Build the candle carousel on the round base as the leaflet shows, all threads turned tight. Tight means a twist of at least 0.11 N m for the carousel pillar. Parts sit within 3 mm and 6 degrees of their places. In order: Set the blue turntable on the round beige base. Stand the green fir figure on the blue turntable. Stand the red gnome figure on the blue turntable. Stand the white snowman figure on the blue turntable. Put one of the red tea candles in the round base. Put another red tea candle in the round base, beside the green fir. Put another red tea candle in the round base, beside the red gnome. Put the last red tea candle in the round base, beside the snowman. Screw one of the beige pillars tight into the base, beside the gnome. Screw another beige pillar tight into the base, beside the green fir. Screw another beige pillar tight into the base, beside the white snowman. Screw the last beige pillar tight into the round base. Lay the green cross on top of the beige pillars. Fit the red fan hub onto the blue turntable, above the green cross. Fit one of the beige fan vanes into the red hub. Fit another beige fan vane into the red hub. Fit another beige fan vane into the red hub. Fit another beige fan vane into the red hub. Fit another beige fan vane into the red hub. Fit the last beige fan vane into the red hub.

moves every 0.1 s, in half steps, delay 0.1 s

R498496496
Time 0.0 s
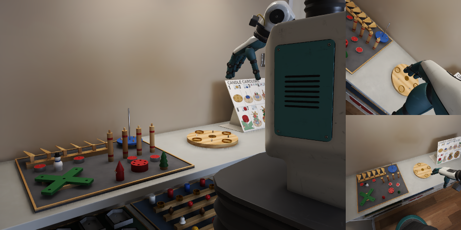C512 R561517493500600500432500574096t515488623i521606624m504606625r487607622l472604602e631524484

R498490496e510490496
R500476496e508478496
R500456496e506464494
R498444496e500456496
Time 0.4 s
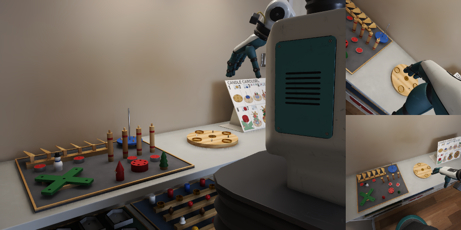C512 R561516493500600500432500574096t515488623i521606624m504606625r487607622l472604602e631523484

R496436496e492452498
R496438496e494452498
R496444498e500452496
R498452498e510452492
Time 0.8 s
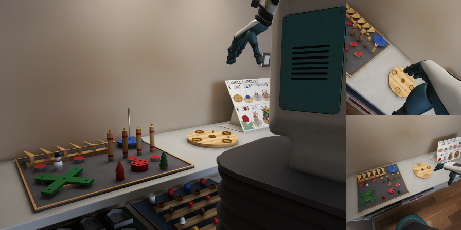C512 R561503493500600500432500574096t515488623i521606624m504606625r487607622l472604602e628514485

R498462498e521454487
R496478498e525468489
hold
hold
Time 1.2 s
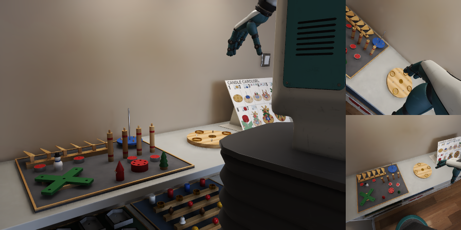C512 R561497493500600500432500574096t515488623i521606624m504606625r487607622l472604602e629506483

hold
R498494498
hold
hold
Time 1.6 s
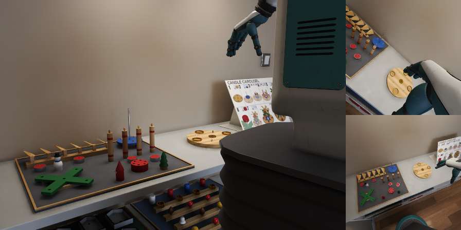C512 R560497493500600500432500574096t515488623i521606624m504606625r487607622l472604602e629506483

Ri499500500m500490500r500497501
Ri497500500m500466493r500476499l501488505
Ri495500500m501445471r501442481l505457504
Ri495500500m502452457r502441455l507438480
Rm501474462r503463451l505451456
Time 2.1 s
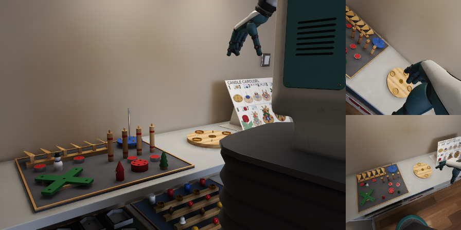C512 R561497493500600500432500574084t515488623i518605624m505569616r487576619l474587608e629506483

Rl503479459
Rm501498493l501498479
Rm501500495r500500497l500501492
Rr500500498
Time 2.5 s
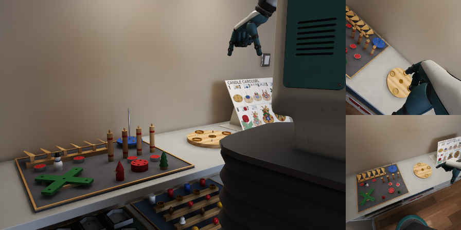C512 R561497493500600500432500574071t515488623i515605624m506543578r490539571l479538564e629506483

Rr500500498l500501497
Rr500500498
Rr500500498
hold
Rr500501499
Rr500501499
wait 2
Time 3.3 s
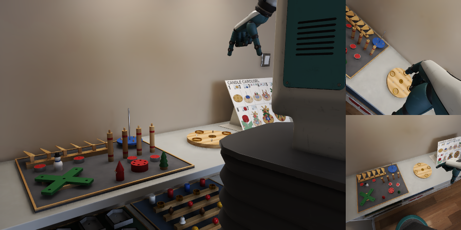C512 R561497493500600500432500574072t515488623i515605624m507544574r490540567l479539560e629506483

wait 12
R496496498500500502500
R490496498498502504500
R482496499494502508500
R474494499493504514500
R466494502489504519500
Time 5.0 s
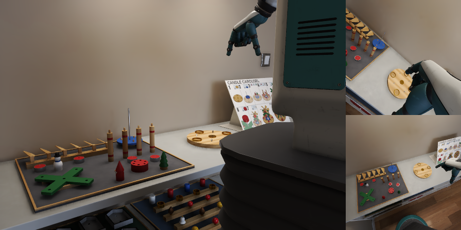C512 R559497493497600498433499574072t515488623i515605624m507544574r490540567l479539560e629507483

R460492502487506523500
R452490502481508529500
R446488503480510533500
R440486505476512535500
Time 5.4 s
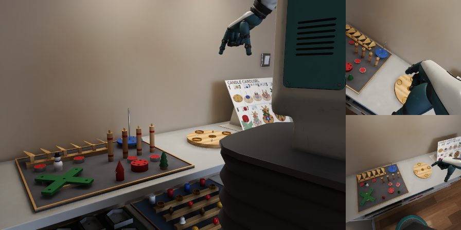C512 R551496494482598489436496577072t515488623i515605624m507544574r490540567l479539560e627509483

R436484507470514540500
R432480509464514544500
R432476511460516548500
R433472517456518550500
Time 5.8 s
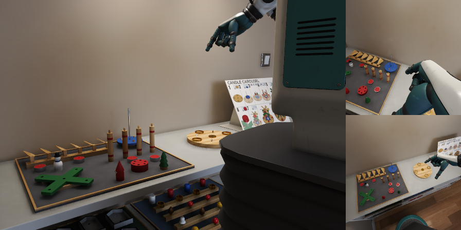C512 R538493495456585473444497583072t515488623i515605624m507544574r490540567l479539560e623514483

R433468521451522553500
R435466529445522553500
R440464537439522557500
R446466547433524559500
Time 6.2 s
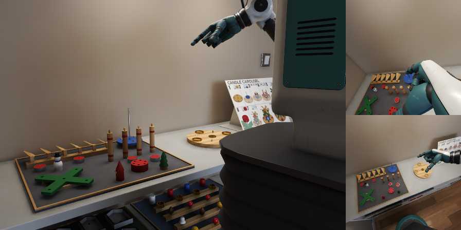C512 R524486499426553458455509589072t515488623i515605624m507544574r490540567l479539560e618520481

R455470556429526560500
R465474566425526560500
R474482577421526562500
R484494589417526564500
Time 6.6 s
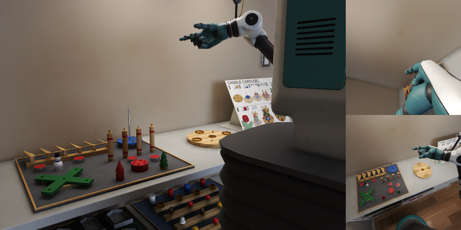C512 R514479511409498459461536585072t515488623i515605624m507544574r490540567l479539560e614528478

R497510596415526564500
R509524604413528566500
R519538605415528568500
R527550603415528570500
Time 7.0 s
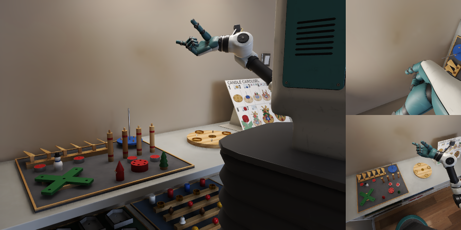C512 R513478532418444493453561563072t515488623i515605624m507544574r490540567l479539560e608537473

R535556598418528576500
R539552590422526580500
R538546580426524586500
R535542568430524590500
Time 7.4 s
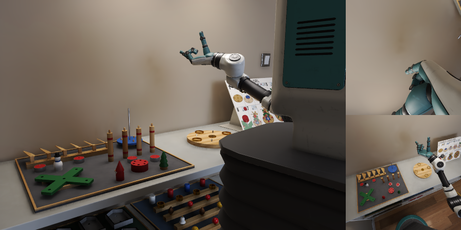C512 R521488554457422545430560538072t515488623i515605624m507544574r490540567l479539560e601545467

R529542559433524593500
R518546547435524593500
R508554536436522589500
R499564526436522587500
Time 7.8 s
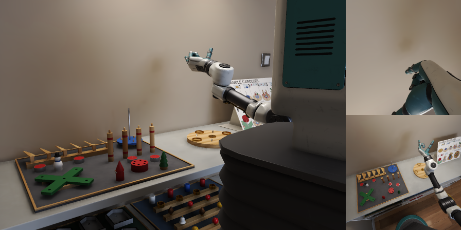C512 R529499569511443582408524530072t515488623i515605624m507544574r490540567l479539560e587548462

R493570518436522585500
R487570513438522583500
R480568507438522579500
R474564501438522577500
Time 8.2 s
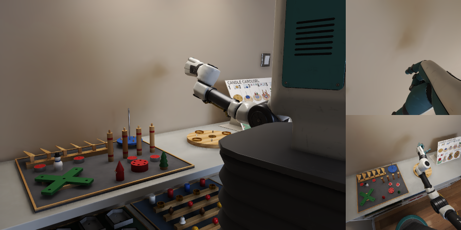C512 R530516574542499591410485542072t515488623i515605624m507544574r490540567l479539560e572545459

R468558494439522571500
R463552486441522565500
R457544478443520559500
R452538470447518553500
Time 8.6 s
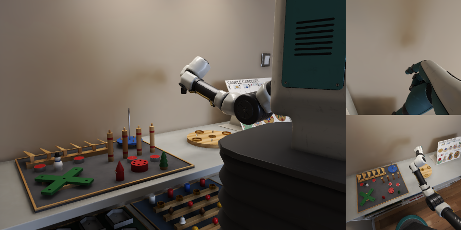C512 R524532573541556572431468565072t515488623i515605624m507544574r490540567l479539560e561538461

R452530464450516547500
R452524460452514538500
R452516456456512534500
R454510456459510528500
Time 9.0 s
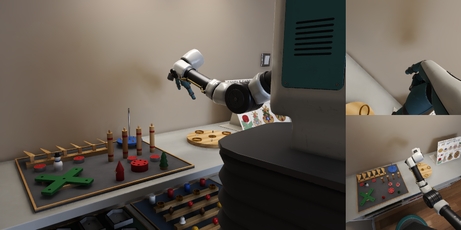C512 R514541566524588542450474583072t515488623i515605624m507544574r490540567l479539560e555530463

R458506456463508524500
R462502460467508520500
R466500464471506517500
R472498467477504513500
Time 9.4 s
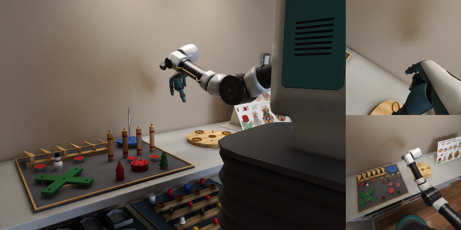C512 R506544558511598519458487590072t515488623i515605624m507544574r490540567l479539560e551524464

R479496473482504509500
R485496479486502507500
R491494486492502504500
R496496492
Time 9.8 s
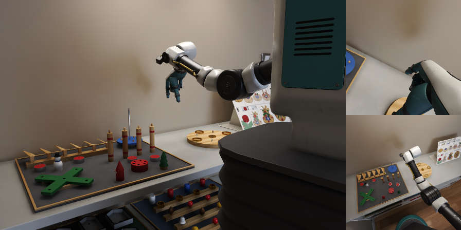C512 R500544551503600502461499592072t515488623i515605624m507544574r490540567l479539560e549521464

hold
R500496496
hold
hold
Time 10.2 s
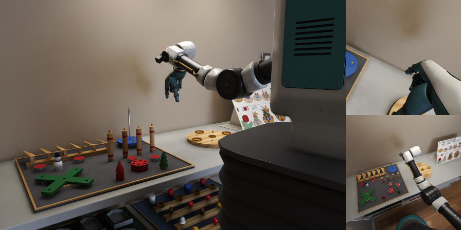C512 R499544551502600501462500592072t515488623i515605624m507544574r490540567l479539560e548521464

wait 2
R502494496
R502494494
R500494494
hold
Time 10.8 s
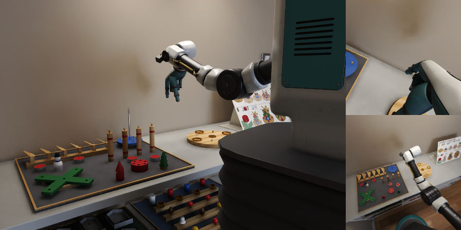C512 R499544551502600501462500592072t515488623i515605624m507544574r490540567l479539560e549521464

hold
hold
hold
B504505501
B512515502
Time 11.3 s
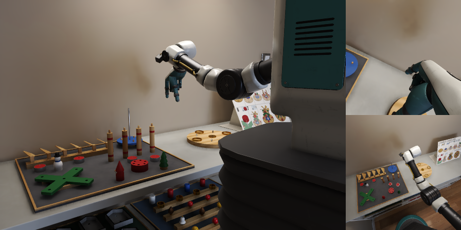C512 R499544550502600501462500592072t515488623i515605624m507544574r490540567l479539560e548521464

B521527504
B529537506
B534544507
B536546507
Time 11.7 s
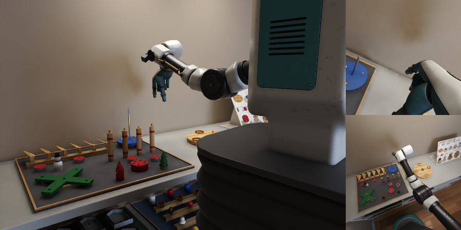C512 R481543548501600501461499592072t515488623i515605624m507544574r490540567l479539560e534521462

B534543506
B528536505
B520526504
B511514503
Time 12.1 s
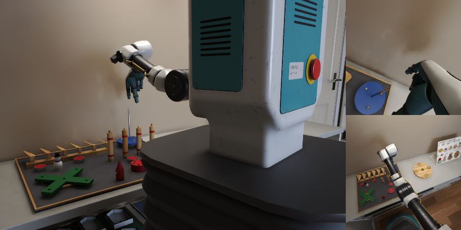C512 R455544545502600501459500591072t515488623i515605624m507544574r490540567l479539560e510521460

hold
hold
hold
hold
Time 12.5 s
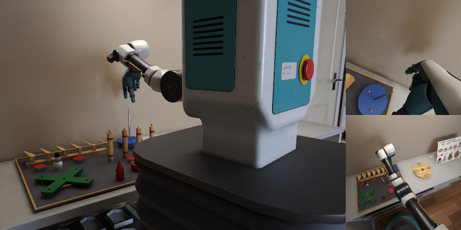C512 R454544544502600501459500591072t515488623i515605624m507544574r490540567l479539560e506522459

hold
hold
hold
hold
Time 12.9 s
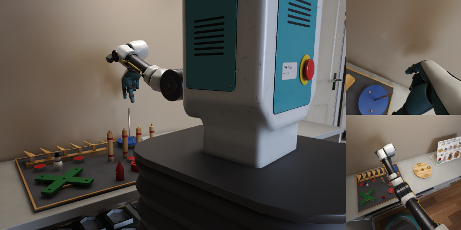C512 R453544544502600501459500591072t515488623i515605624m507544574r490540567l479539560e505521459

R502496498
R500496496
hold
hold
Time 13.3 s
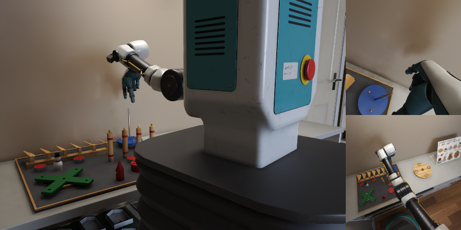C512 R453544544502600501459500591072t515488623i515605624m507544574r490540567l479539560e505521459

hold
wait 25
R500500498t500501501i500498501
R502522502t500512502i500483502
R504546504t500512501
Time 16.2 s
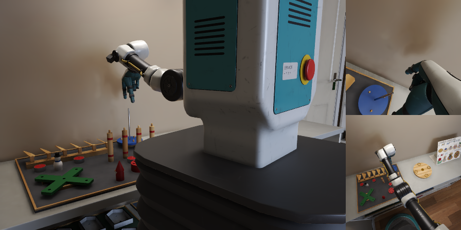C512 R453544544502600501459500591071t515488623i515605624m507544574r490540567l479539560e505521459

R504564502t500513501i500487500
R502564500i500491499
R500564498i500489500
R500558498t500503498i500488500
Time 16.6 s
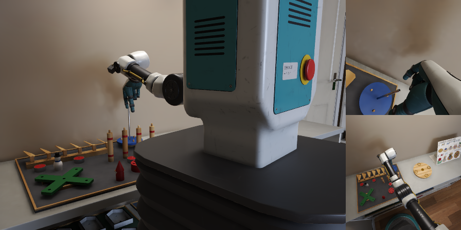C512 R453556545502600501459500591046t515504626i515586625m507544574r490540567l479539560e507525458

R500558496t500507499i500488500
R500550496t500510500i500488500
R498532494t500511500i500489500
R494516494t500511500i500495500
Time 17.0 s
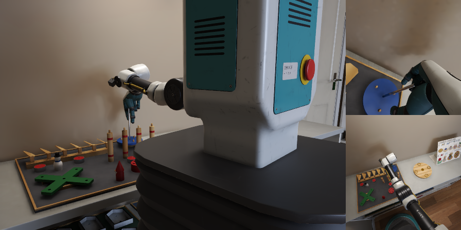C512 R453567545502600501459500591032t515510624i515571625m507544574r490540567l479539560e508528457

Rt500510500i500497500
Rt500511500
Rt500501500i500497500
Rt500504499i501491498m500500498r500500498l500500498
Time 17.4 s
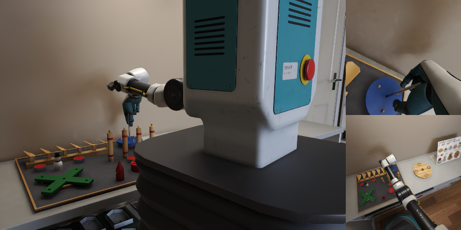C512 R452570545502600501459500591016t515523625i515565626m507544574r490540567l479539560e508528457

Rt500505500i501495500m499500500r500500499l500499500
Rt500505500i501496500
Rt500504500i500498501m500500501r500500501l500500501
Rt500505500i500496500
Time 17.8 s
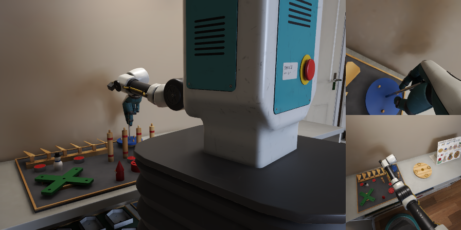C512 R452570545502600501459500591008t515528624i516559625m506544574r490540565l479538559e508528457

Rt500505500i500495500
Rt500505500i501495500
Rt500505500i501495500
Rt499505500
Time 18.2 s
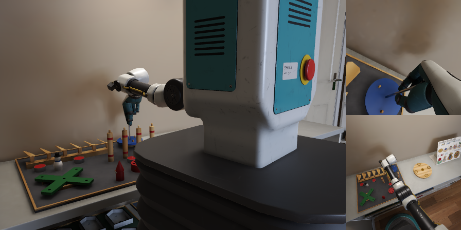C512 R452570545502600501459500591000t516534624i516554626m506544574r490540566l478539560e508528457

Rt499501500
Rt501506498i501493498m500500499r500500499l501500499
Rt501508497i501492497m500500497r500500497l501500497
Rt501510497i501492497
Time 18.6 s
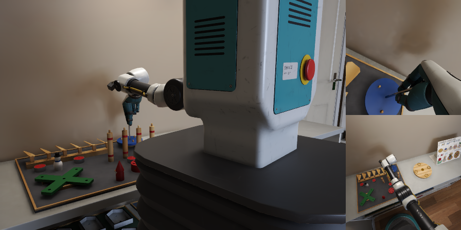C512 R452570545502600501459500591000t515534625i517551626m506544574r490540566l479539560e508528457

Rm500500497r500500497l501500497
Rm500500497r500500497l500500497
Rm500500497r500500497
hold
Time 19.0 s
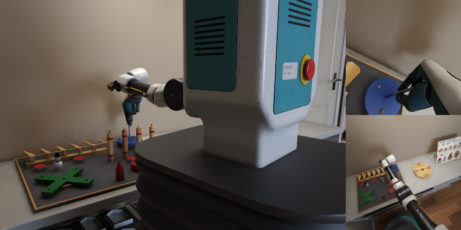C512 R452570545502600501459500591000t515535624i517552626m506544570r490540562l479539556e508528457

R500492496t501506498i501494498m500500497r500501498l500501498
R502474496l500501499
R508456498i501495498m500500499r499502499l500501500
R538456504t502506499m500500501r499501501
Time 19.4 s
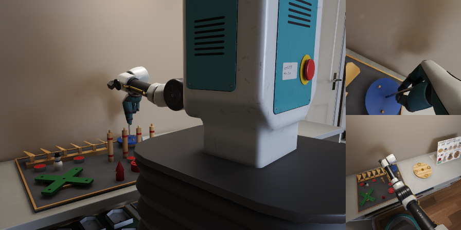C512 R453568545502600501459500591000t515535624i517552626m506544566r490541559l479540553e508528457

R575468512
R603484519
R611490523t501507498i501493498
R613496522
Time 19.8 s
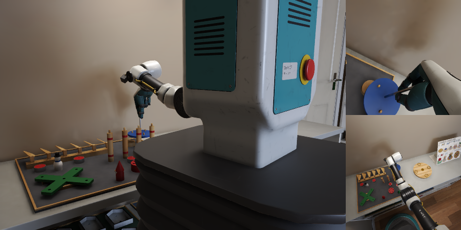C512 R465563547502600501459499591000t516535625i517552625m506544567r490541560l478540554e515533459

R613494522t500508498i501492498m500500499r500500499
R613494522t500508497i501491497m500500498r500501498l500500499
R613494522m500501498
R613496522r500501498l500501499
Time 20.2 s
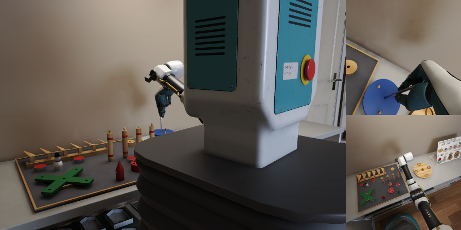C512 R487563553502600501459499591000t516535625i517551626m506544567r490542559l478540554e532540463

R613496522i501494498m500500499
R615496522
R613496522
R615496522
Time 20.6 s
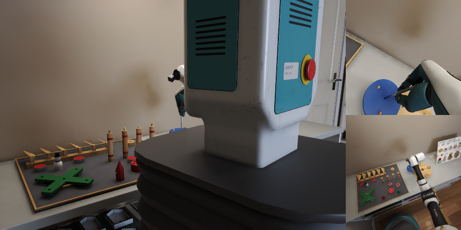C512 R513563558502600501459500591000t515534624i517550625m506544565r490543558l478541553e552541467

R613494522
R613496522
R611498523
R595504517
